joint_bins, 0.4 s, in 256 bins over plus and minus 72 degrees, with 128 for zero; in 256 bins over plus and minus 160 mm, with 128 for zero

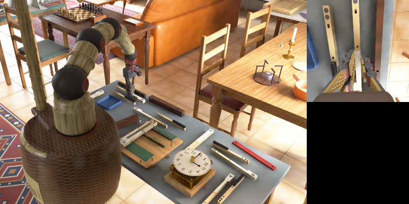R joints -38 68 17 49 0 46 -61, 640 467 28, 0 0 -100, 99 15 0, 12. Torso joints 340. Base. Camera -385 -969 1095, 54 64 -54, 77 -64 2

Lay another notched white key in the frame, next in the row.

128 119 130 135 128 128 128 0 128 128 128 128
